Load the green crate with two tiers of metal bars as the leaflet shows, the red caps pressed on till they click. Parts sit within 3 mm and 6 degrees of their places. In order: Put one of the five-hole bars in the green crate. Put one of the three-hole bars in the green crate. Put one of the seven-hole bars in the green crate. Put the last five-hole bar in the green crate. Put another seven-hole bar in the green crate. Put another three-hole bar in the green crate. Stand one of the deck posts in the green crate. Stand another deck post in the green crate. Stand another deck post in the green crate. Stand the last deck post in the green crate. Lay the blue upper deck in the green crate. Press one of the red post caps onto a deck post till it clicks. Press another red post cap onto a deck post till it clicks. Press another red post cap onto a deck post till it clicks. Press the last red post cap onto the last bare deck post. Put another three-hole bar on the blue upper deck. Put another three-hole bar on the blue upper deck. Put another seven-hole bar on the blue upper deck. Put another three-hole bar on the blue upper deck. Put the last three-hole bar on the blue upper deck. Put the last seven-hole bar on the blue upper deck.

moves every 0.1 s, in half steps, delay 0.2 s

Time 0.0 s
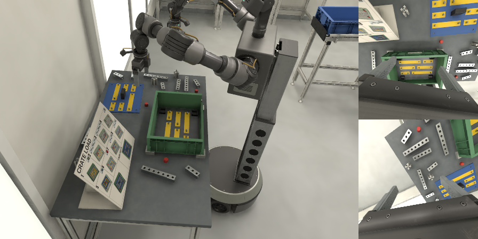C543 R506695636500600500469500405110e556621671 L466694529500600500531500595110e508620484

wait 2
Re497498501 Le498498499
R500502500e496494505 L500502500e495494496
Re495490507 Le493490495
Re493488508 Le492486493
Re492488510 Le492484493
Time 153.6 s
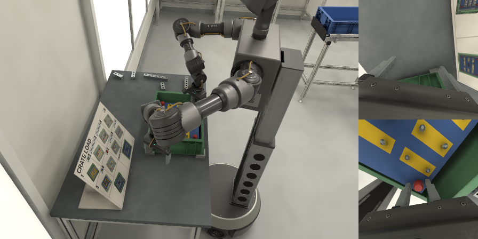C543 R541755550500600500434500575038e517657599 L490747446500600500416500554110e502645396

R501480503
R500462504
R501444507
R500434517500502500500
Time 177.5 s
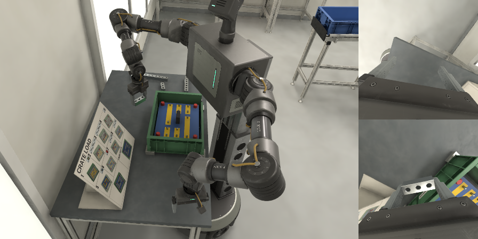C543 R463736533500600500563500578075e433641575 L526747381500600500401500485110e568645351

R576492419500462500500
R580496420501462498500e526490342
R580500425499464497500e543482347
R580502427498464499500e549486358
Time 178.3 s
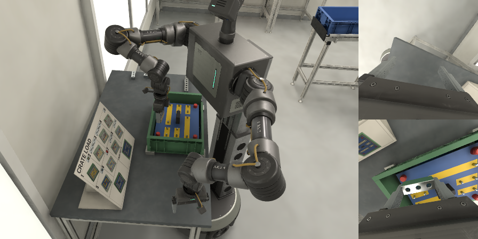C543 R494735501500600501515499599075e444639515 L526747381500600500401500485110e568645351

R516554487498492499500
R509552493500496500500
R503540497
R503530499
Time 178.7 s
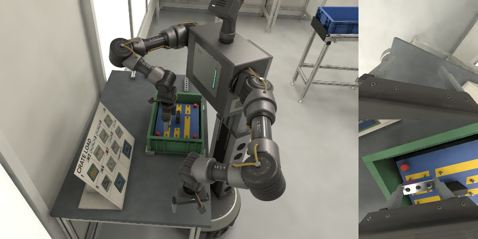C543 R500745496500600500506500600075e447651510 L526747381500600500401500485110e568645351

R502524501
R499520502
R499516502
R500508500
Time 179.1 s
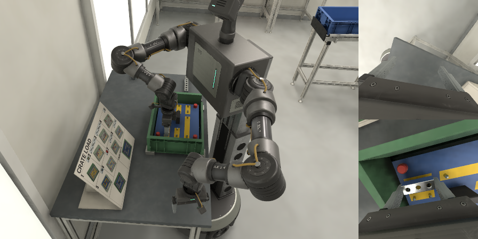C543 R500751496500600500506500600075e448655510 L526747381500600500401500485110e568645351

R500502500
hold
hold
R500502500500500500514
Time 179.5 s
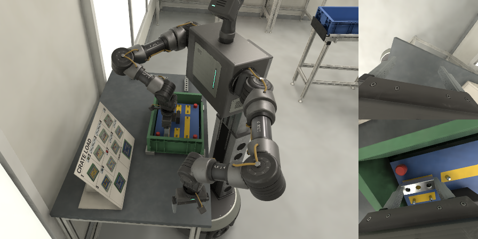C543 R500753496500600500506500600075e448658510 L526747381500600500401500485110e568645351

R500502500500500500513
hold
hold
hold
hold
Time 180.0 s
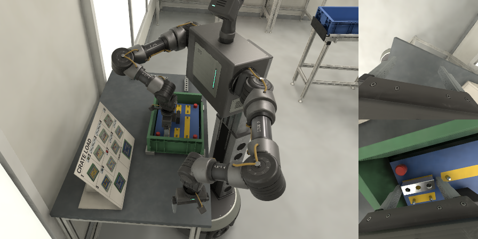C543 R500754496500600500506500600088e448658510 L526747381500600500401500485110e568645351

R499494502
R499484502
R496470505
R491452511
R481446520e482438518
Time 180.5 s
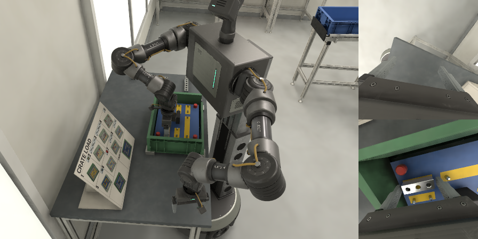C543 R500752496500600500506500600088e447655511 L526747381500600500401500485110e568645351

R469448533e474442537
R458458550500498500500e464456563
R442468567e455466594 Le500504500
R433478581e450476622
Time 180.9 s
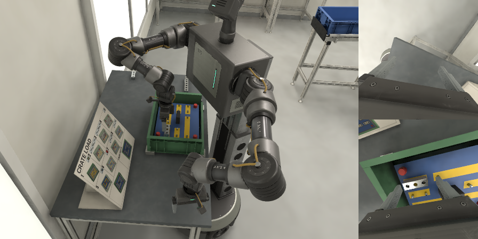C543 R496742500500600500506500600088e444645515 L526747381500600500401500485110e568645351

R432490587501498498500e457466632
R431494591e477430616
R435502590e484438619
R437506591500498500500e486492656
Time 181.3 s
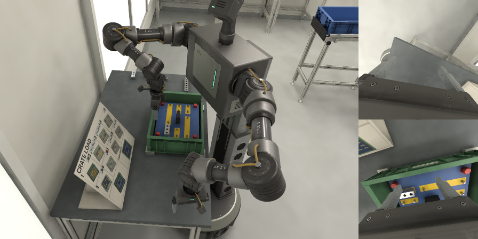C543 R481737518500600500504500600088e434634544 L526747381500600500401500485110e568645351

R439510592e495546692
R441516597e514562698
R441520601e535548685
R447522599499498502500e549542665
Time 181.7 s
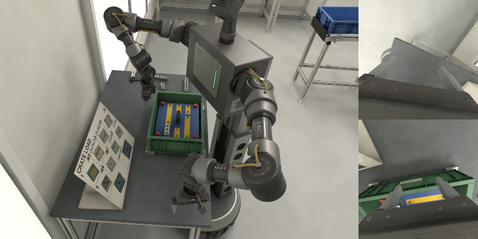C543 R469738537500600500503500600088e434639582 L526747381500600500401500485110e568645351

R450522596e562534650
R454520598502498501503e569524632
R454520598502498501500e573516612
R457524601e577518603
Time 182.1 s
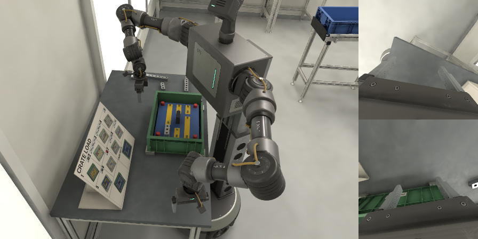C543 R458743559500600499502501600088e447646614 L526747381500600500401500485110e568645351

R458524604499498502500e581518592
R461522605
R464520604
R467520601502498501500
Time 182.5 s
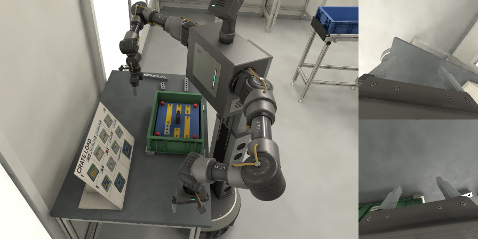C543 R450747577500600500501500600091e460648629 L526747381500600500401500485110e568645351

R471522603
R472522605
R473522608499498502500
R478522608
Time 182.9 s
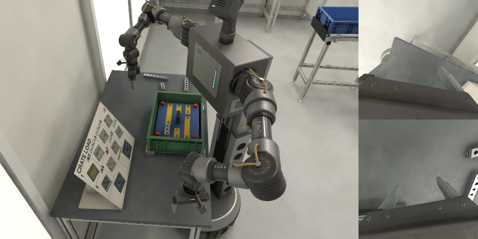C543 R442752602500600500500500600091e476650642 L526747381500600500401500485110e568645351

R481522609502498501500
R482522607502498501500
R484522608
R489518597
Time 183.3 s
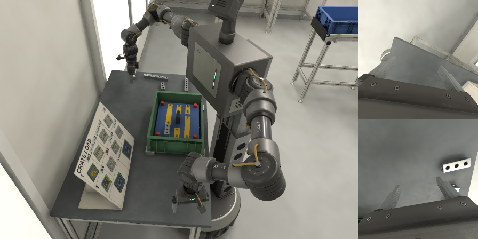C543 R438757625500600500498500600091e482650646 L526747381500600500401500485110e568645351

R491516581
R495512561502498501500
R497508540
R498504521
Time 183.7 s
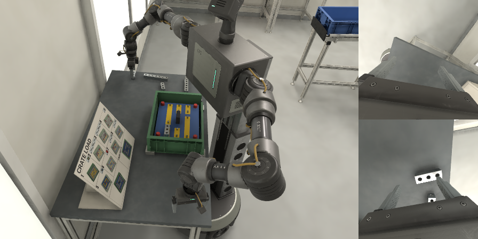C543 R436761645500600500498500600091e482651646 L526747381500600500401500485110e568645351

R499500508
hold
hold
hold
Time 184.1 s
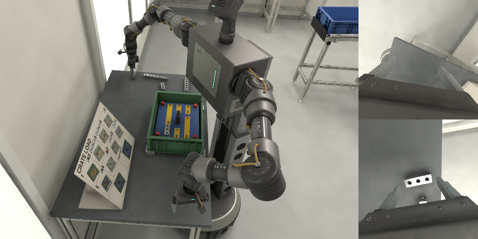C543 R435762649500600500497500600091e482651645 L526747381500600500401500485110e568645351

R501506498
R501516498
R500528500
R500536500
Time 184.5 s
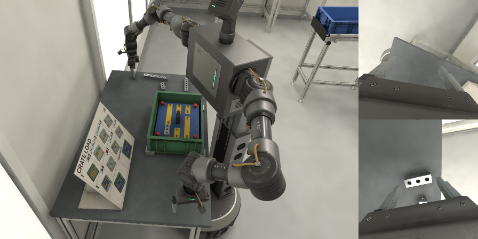C543 R435763649500600500497500600091e481651645 L526747381500600500401500485110e568645351

R498530499
R500520500
R501510498
hold
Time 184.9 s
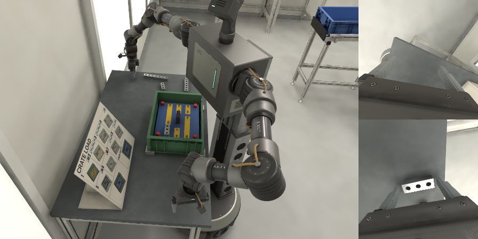C543 R435770649500600500497500600091e477653642 L526747381500600500401500485110e568645351

hold
R500498500498500499460
R500500500498500499460
R500500500500500500460
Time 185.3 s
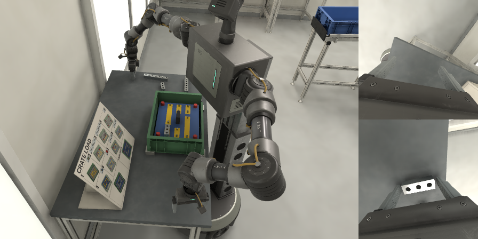C543 R436770649500600500497500600089e477653642 L526747381500600500401500485110e568645351

R500500500500500500460
R500498500500500500490
R499492502500500500490
R500482500500500500490
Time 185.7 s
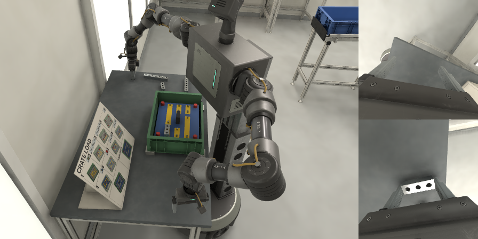C543 R435770649500600500497500600075e477653642 L526747381500600500401500485110e568645351

R500464500
R500454500
R502460501
R503472499500500500500
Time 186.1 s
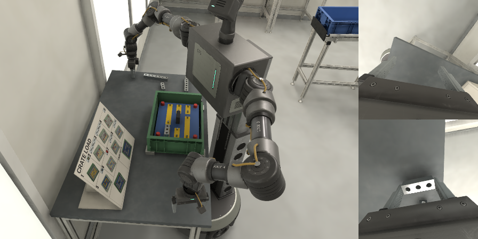C543 R435765649500600500497500600075e479652644 L526747381500600500401500485110e568645351

R501486498
hold
hold
hold
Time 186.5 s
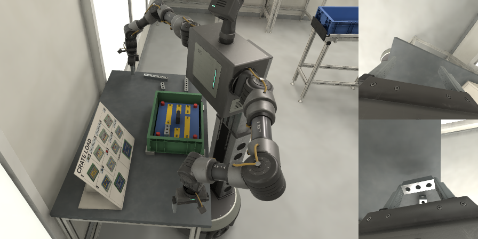C543 R435760649500600500497500600075e483650646 L526747381500600500401500485110e568645351

R497496490
R496494479
R491492459
R488488439
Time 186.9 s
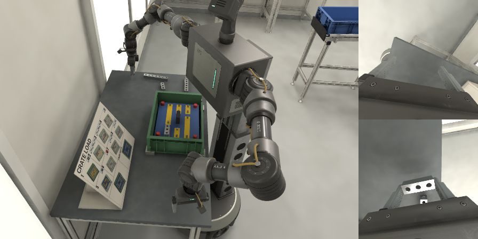C543 R435759647500600500497500600075e482650646 L526747381500600500401500485110e568645351

R484484418
R484482401500502500500
R487480393
R488480391
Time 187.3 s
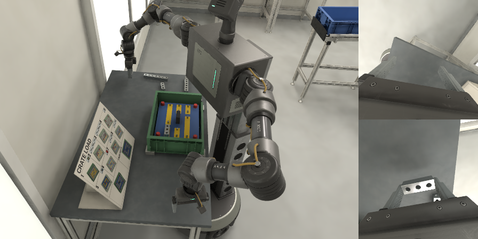C543 R432757631500600500498500600075e479650644 L526747381500600500401500485110e568645351

R493478391
R496478388500502500500
R502480389
R506480390e449498460
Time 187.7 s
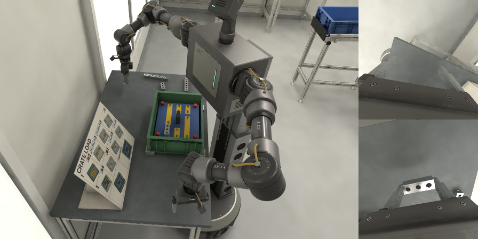C543 R430752608499600500499500600075e471651639 L526747381500600500401500485110e568645351

R510480390e447496455
R517480390e444496447
R522480394500502500500
R529480393
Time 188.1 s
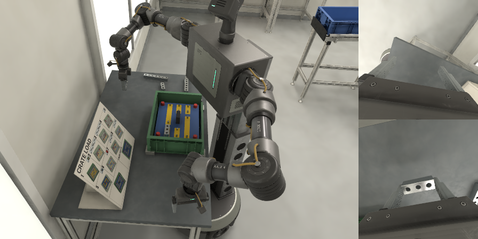C543 R431748584499600500499500600075e460650629 L526747381500600500401500485110e568645351

R534480395498502499500
R540480397
R545480400
R549480401501502498500e445482408
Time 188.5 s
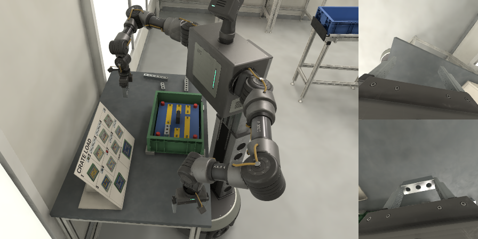C543 R438744562499600500501500600075e449651616 L526747381500600500401500485110e568645351

R556480406e446472398
R560478410e454478395
R568480413500502500500e461472385 Le498500499
R572478415
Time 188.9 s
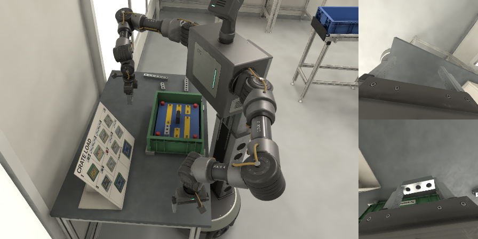C543 R449740542500600500502500600075e438647596 L526747381500600500401500485110e568645351

R576480421e475480371 Le500502500
R580482425499502497500e487472363
R584486426e497466354
R586490432500502500500
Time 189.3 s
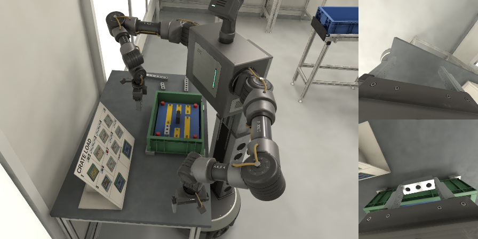C543 R465736524500600500503500600075e432641568 L526747381500600500401500485110e568645351

R590494437
R594498439
R594502443
R597502447499502497500e563498357
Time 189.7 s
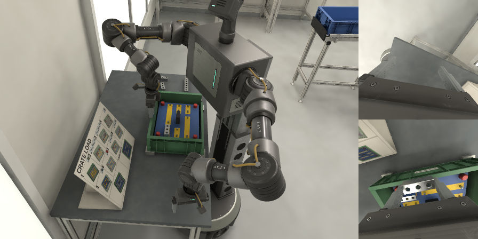C543 R484735510499600500504500600075e436640535 L526747381500600500401500485110e568645351

R598504449e576492361
R592506455500502500500
R576514466
R559526477
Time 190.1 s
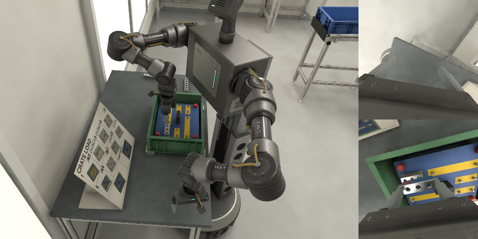C543 R503736499500600500505500600075e450640506 L526747381500600500401500485110e568646351

R538542485
R523552490
R512548496
R505540498
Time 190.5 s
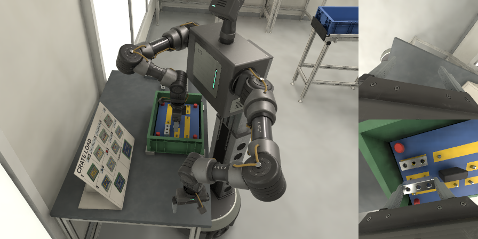C543 R513744495500600500505500600075e459649496 L526747381500600500401500485110e568646351

R503530499
R502524501
R499518502
R500516500
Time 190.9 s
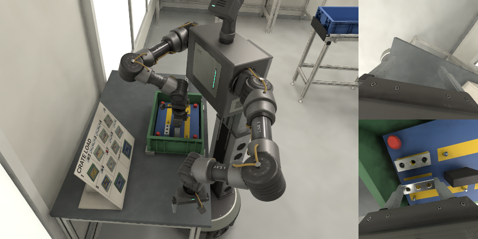C543 R514751495500600500505500600075e459656496 L526747381500600500401500485110e568646351

R500510500
hold
hold
R500500500
hold
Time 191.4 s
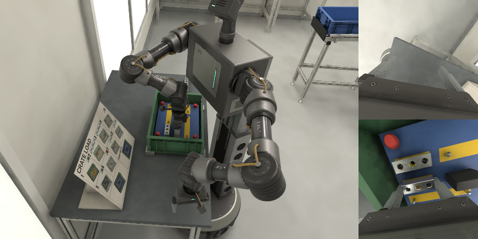C543 R514753495500600500505500600075e459659497 L526747381500600500401500485110e568646351

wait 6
R500500500500500500514
R500500500500500500513
hold
hold
R499498502
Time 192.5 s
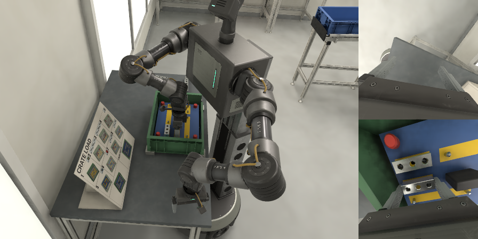C543 R514753495500600500505500600088e459659497 L526747381500600500401500485110e568646351

R499490502
R497480503
R494460504
R487444505
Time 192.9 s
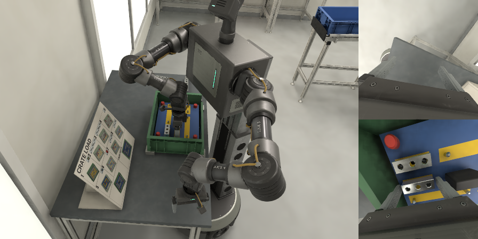C543 R513752495500600500505500600088e459657497 L526747381500600500401500485110e568646351

R479434509
R469438513
R458454519500502500500
R442472526
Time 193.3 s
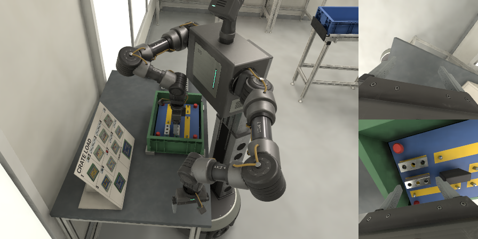C543 R510740496500600500505500600088e455644500 L526747381500600500401500485110e568646351

R425490534
R411500544
R406506550500502500500
R404508556e442496643
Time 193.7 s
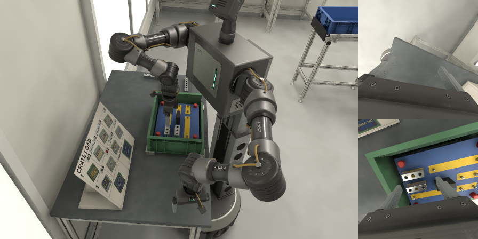C543 R497735502500600500506500600088e442640519 L526747381500600500401500485110e568646351

R407508559500504500500
R410508561
R411510565
R416514569502502501500
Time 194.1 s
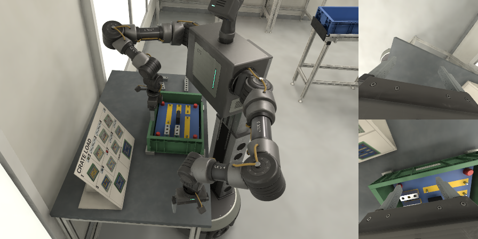C543 R477737514500600500508500600088e433640550 L526747381500600500401500485110e568646351

R418516574
R423518579499502502500e514508625
R432518582499504502500e521502623
R438518587
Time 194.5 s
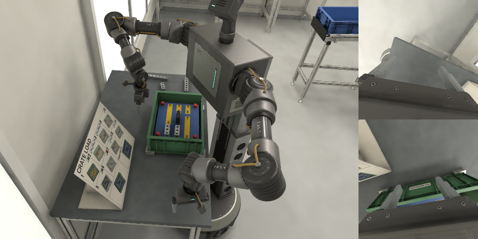C543 R459740530500600500509500600088e433641579 L526747381500600500401500485110e568646351

R444518594500504500500
R453520600500502500460
R464518600500502500460e552522610
R475518604501504503460e559522604
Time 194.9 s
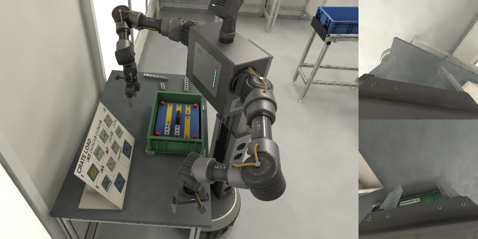C543 R448743546500600500512500599088e439643598 L526747381500600500401500485110e568645351

R487518607501504503466
R495516608
R506518608500502500500
R513520607500504500500
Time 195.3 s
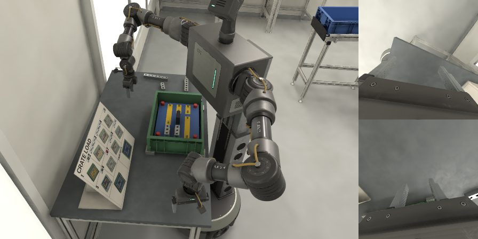C543 R442748571500600500514500599041e455647624 L526747381500600500401500485110e568646351

R522520606
R527518604
R536518603502502501500
R541518601
